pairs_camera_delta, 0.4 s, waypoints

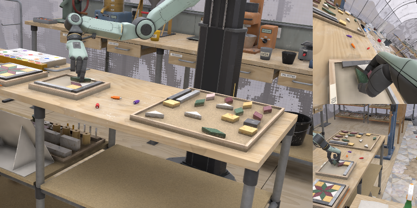R -342 -122 1868, -7 96 28, 32 29 -90, 17, tips 20 31 148, 21 80 150, 8 54 76, -14 52 67. Base. Camera 535, 8 -95 -31

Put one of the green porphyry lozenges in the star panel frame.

position x=+0 y=+13 z=+4 rotation rx=+0.0 ry=+0.4 rz=-0.3 grip=-15 thumb thumb_x=+2 thumb_y=+19 thumb_z=-5 index index_x=+3 index_y=-19 index_z=-5 middle middle_x=+0 middle_y=+0 middle_z=+0 ring ring_x=+0 ring_y=+0 ring_z=+0 | base forward=+0 left=+0 turn_left=+0.0
